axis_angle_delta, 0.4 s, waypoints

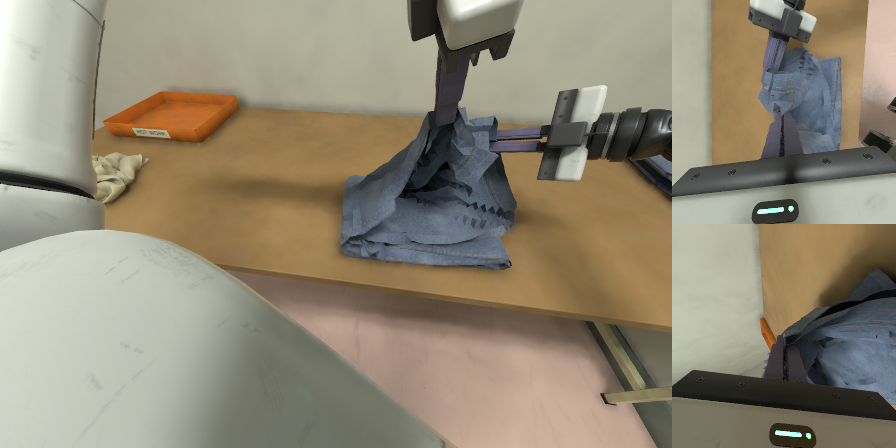R 631 68 959, 14 91 -39, -49 -28 -83, 4. L 498 109 1052, 49 -5 -87, -73 -56 -39, 3. Base. Head 35 48. Camera 135 45 1183, 55 38 -74, 57 -82 0

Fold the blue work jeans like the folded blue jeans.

right position: -1.0 -2.4 0.0; rotation: 0.01 0.00 -1.00 2.0; gripper: 0.2
left position: -0.9 -2.0 0.1; rotation: 0.05 -0.01 -1.00 2.2; gripper: 0.0
base: 1.1 0.0 2.7
